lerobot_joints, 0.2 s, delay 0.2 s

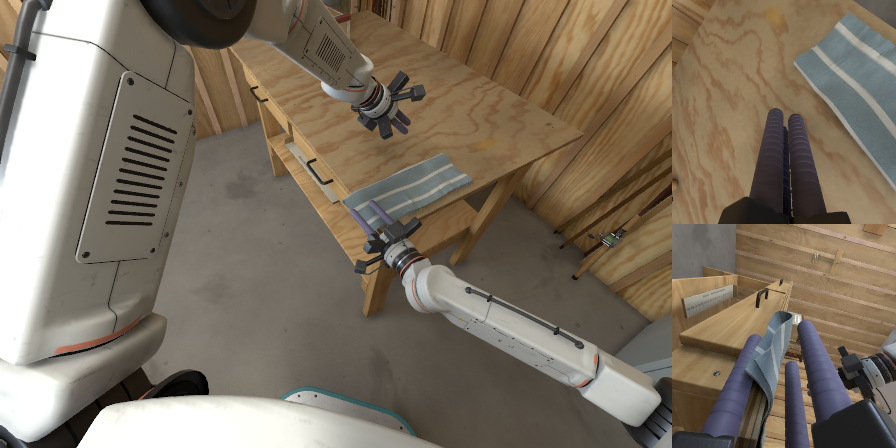R joints 40 42 105 120 -40 32 -77, 577 70 806, 70 71 -9, -58 64 50, 46. L joints 135 -4 9 85 71 -29 67, 790 20 917, 49 -51 -71, -87 -36 -35, 9. Torso joints 618. Camera 127 18 1367, 57 15 -80, 26 -97 0
{"right_j1.pos": 40.0, "right_j2.pos": 42.3, "right_j3.pos": 104.6, "right_j4.pos": 119.9, "right_j5.pos": -40.0, "right_j6.pos": 32.4, "right_j7.pos": -76.6, "right_grip.pos": 40, "left_j1.pos": 135.4, "left_j2.pos": -4.4, "left_j3.pos": 8.9, "left_j4.pos": 85.2, "left_j5.pos": 70.9, "left_j6.pos": -29.1, "left_j7.pos": 67.3, "left_grip.pos": 8, "t1.pos": 618.1}

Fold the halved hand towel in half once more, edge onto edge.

{"right_j1.pos": 40.1, "right_j2.pos": 42.2, "right_j3.pos": 104.4, "right_j4.pos": 120.2, "right_j5.pos": -40.1, "right_j6.pos": 33.2, "right_j7.pos": -76.9, "right_grip.pos": 21, "left_j1.pos": 135.2, "left_j2.pos": -2.8, "left_j3.pos": 7.3, "left_j4.pos": 84.3, "left_j5.pos": 69.6, "left_j6.pos": -31.1, "left_j7.pos": 68.1, "left_grip.pos": 0, "t1.pos": 618.1}
